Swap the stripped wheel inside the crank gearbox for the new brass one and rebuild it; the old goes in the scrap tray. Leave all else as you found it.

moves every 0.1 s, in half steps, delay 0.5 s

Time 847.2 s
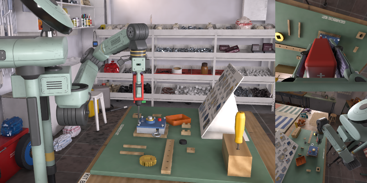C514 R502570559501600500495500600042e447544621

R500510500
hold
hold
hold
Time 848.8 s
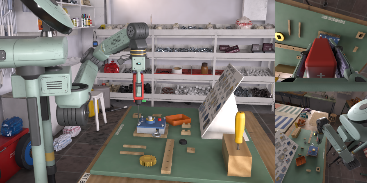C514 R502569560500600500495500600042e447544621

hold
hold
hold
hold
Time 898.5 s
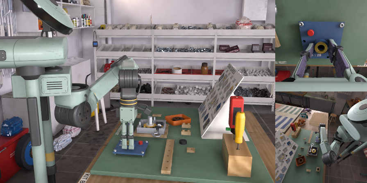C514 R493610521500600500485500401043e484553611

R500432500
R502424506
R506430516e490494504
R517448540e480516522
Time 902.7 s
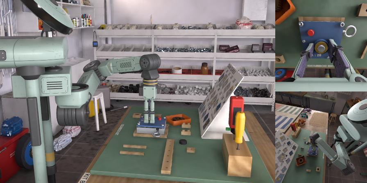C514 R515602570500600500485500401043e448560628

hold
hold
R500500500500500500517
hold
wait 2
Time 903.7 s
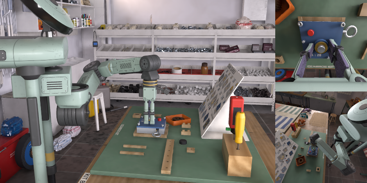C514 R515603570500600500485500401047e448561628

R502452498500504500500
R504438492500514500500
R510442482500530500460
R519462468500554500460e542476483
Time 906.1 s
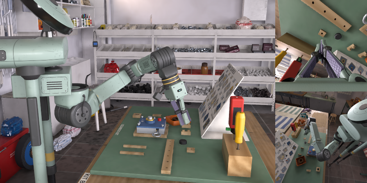C514 R547588518538592494475517595000e495557604

R520510496
R512506500
hold
R500500500500502500500
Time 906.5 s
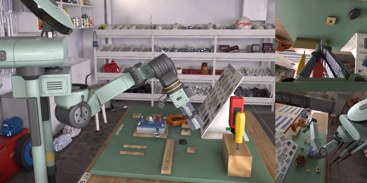C514 R554589508554584491512503599000e501559599

hold
hold
R518500498
R536500493
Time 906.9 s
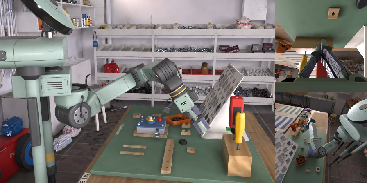C514 R559591506556582490517500599000e502560598

R548500493500498498500
R546500493
R540500495
R530500493
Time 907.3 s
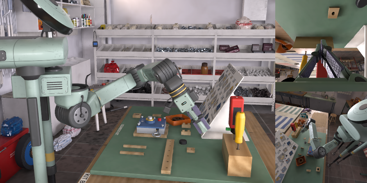C514 R559591506556582490518500598000e502560598

R522500496
R518500496
R516500498
R516500498
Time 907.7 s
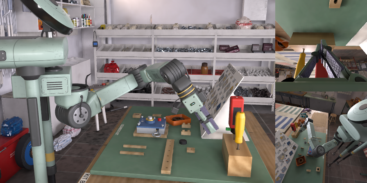C514 R566591505557582490517500599000e505560595

hold
R502500500
R478498504500500502500
R460492509502500506500
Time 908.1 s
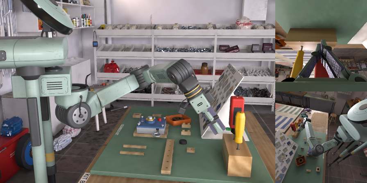C514 R572591504557582490517500599000e507561593

R460474513505500524500e500484492
R470456513507500544540
R486448506507500552540
R500450502509500550540
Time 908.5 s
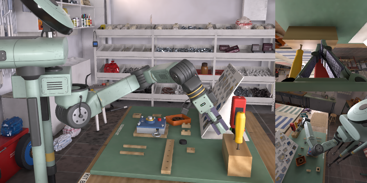C514 R575591504557582490517500599000e507561592

R506460500507500542540
R510472498505500532540
R520480498505500526540
R528478495505500526540
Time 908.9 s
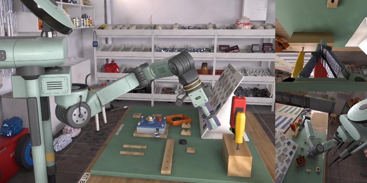C514 R568586506544590493517500599000e507558590

R534482493504500520540
R534490493504500512540
R530496497502500504540
R524498497500500500539
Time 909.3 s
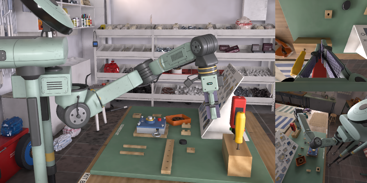C514 R568578506515599497517501599003e512552577

R514500498
R506500498
R502500500
hold
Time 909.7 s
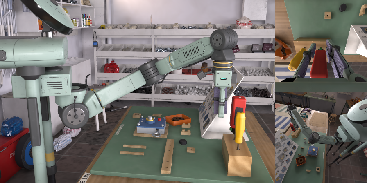C514 R575574505500600500517500599036e516550564

R504500500
R520502494502500502500
R540506489504498502500
R546514487506498502500
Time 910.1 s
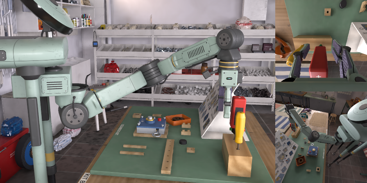C514 R578574505500600500517500599072e517550560

R540524489504498502500
R524526493
R512524498
R504514500502500498500
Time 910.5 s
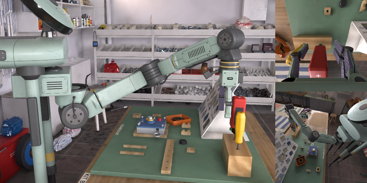C514 R578574505500600500517500599075e517550558

hold
hold
R500500500500500500460
R500500502500500500460
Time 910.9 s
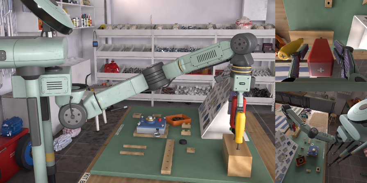C514 R587578502498600503516498599075e520552548

R500500500500500500460
R500500500500500500460
R500500500500500500460
R500500500500500500460
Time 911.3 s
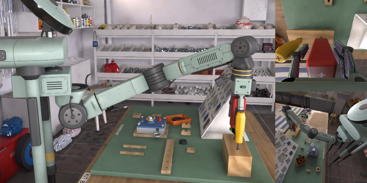C514 R587580502499600504516497599075e520552548

R500500500500500500460
R500500500500500500490
R500496500500500500490
R500478500500500500490
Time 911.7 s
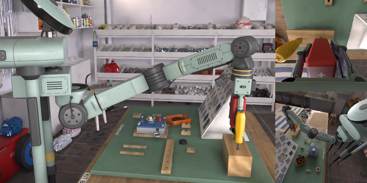C514 R588580502499600504516497599051e520552548

R500456498
R500432496e483456448
R500424496e472444431
R500434498e472450431
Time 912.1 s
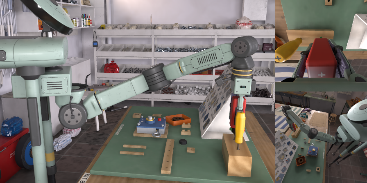C514 R588580502498600504516497599042e520552548

R500456498500500500500e477470437
R500470500e481484444
R492480502e490484494
R478484502e493482548
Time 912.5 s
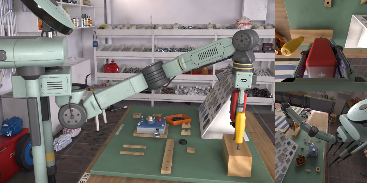C514 R588573502498600504516497599042e518548543

R468492509e494484582
R448494515e490486606
R430496522498498500500e485488618
R419496538498496500500e475490627
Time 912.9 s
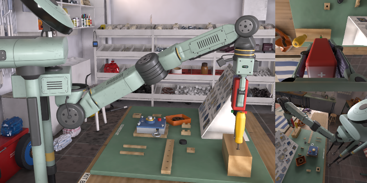C514 R588563502498600503516497599042e513541529

R411496562498494500500e465492631
R412498580498492502500
R416498588498490502500
R416498590498488502500
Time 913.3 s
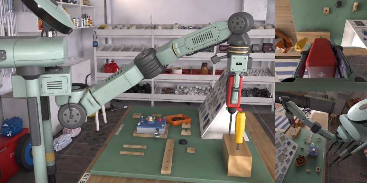C514 R581561503498600504516496599042e512537544

R416500592498488502500
R420500590498488502500
R420500592498490502500
R424498586498490502500
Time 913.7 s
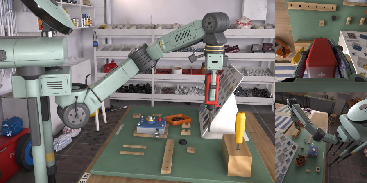C514 R567561512500600503513497599042e505535571

R428498580498490502500
R440500569498492502500e433512554
R449502557500494502500
R465508541500496502500
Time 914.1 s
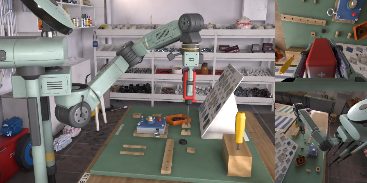C514 R548561533501600502504498600042e490535593

R477516527500496500500
R488520514
R494522506
R498514502
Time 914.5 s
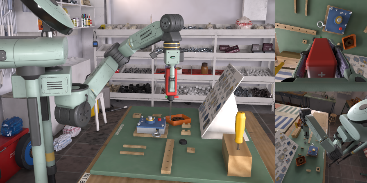C514 R535561547501600501498499600042e475538607

hold
hold
R500500500
R500508500500500502500
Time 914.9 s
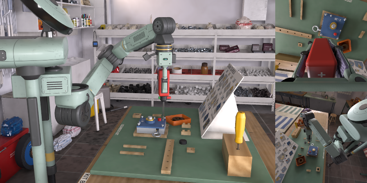C514 R528565555501600500495500600042e469541613

R500514500
R500516500
R500514500
R498514500
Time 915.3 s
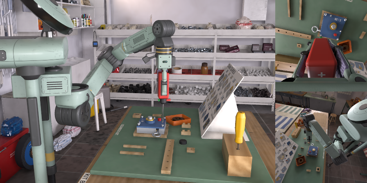C514 R528567555501600500495500600042e469542614

R500514500
hold
hold
hold
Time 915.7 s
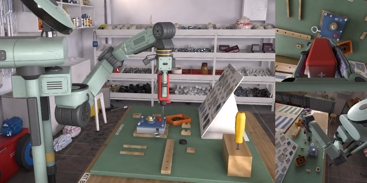C514 R528569555500600500495500600042e469543614

hold
hold
hold
R500514500
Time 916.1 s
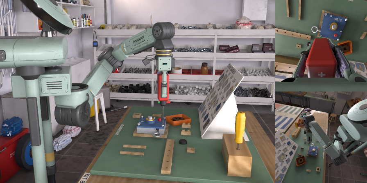C514 R527569555501600501495499600042e469543614

hold
hold
hold
R500514502
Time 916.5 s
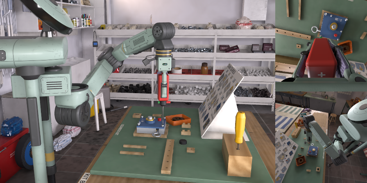C514 R528569555501600501495499600042e469543614

hold
R500514500
R500514500
R500514500
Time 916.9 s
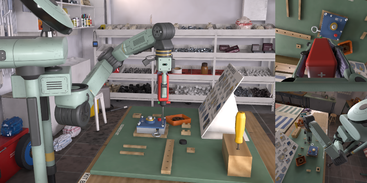C514 R527569555501600501495499600042e469543614

hold
hold
R500514500
R500514500
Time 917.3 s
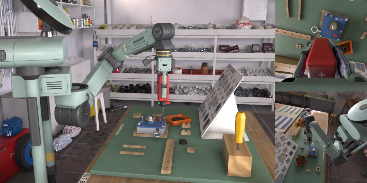C514 R527570555501600501495499600042e469543614

hold
R500516500
hold
hold
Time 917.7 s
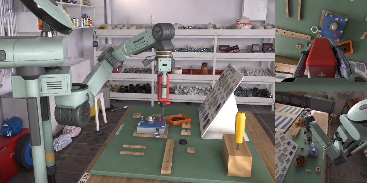C514 R527570555501600501495499600042e469543615

hold
hold
hold
R500514502
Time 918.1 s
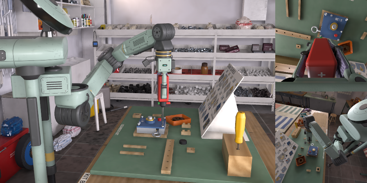C514 R527570555501600501495499600042e469543615

R500514502498500502500
hold
hold
hold
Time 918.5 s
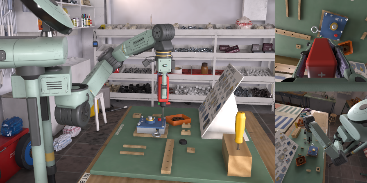C514 R527570555501600501495499600042e469544615

R500516500
hold
hold
R500514500
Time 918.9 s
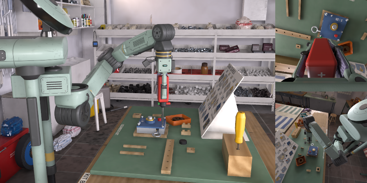C514 R527571555501600500493500600042e469544615

hold
hold
R500512500500500502500
R500506500500496502500
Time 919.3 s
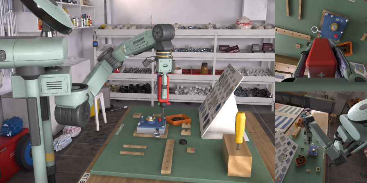C514 R527571555501600500492500600042e469544615

R500490500
R500472502
R496464512
R491470530500502500500
R483486560500504500500
R474496585500504500500e451524533
R454500593e423520536
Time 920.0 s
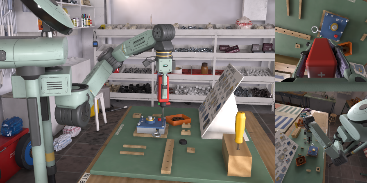C514 R528571555500600500491500600042e468543615

R436498591500502500500e401510530
R430498570e400502520
R433498552502502502500e414498510
R447504533e436502505
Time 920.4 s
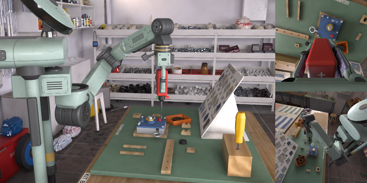C514 R526565562500600500492500600042e466544616

R462510521e456508505
R480516510e476512507
R494520504e488512506
R500522500
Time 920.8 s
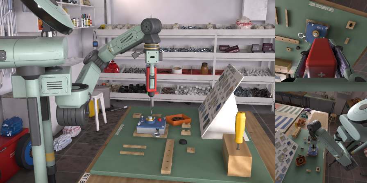C514 R515565580501600499494501600042e447547623

R500518498
R500516500
R500516500
hold
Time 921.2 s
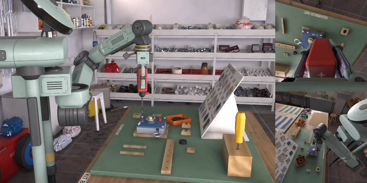C514 R506567585500600500495500600042e437549624

R500516500
hold
hold
hold
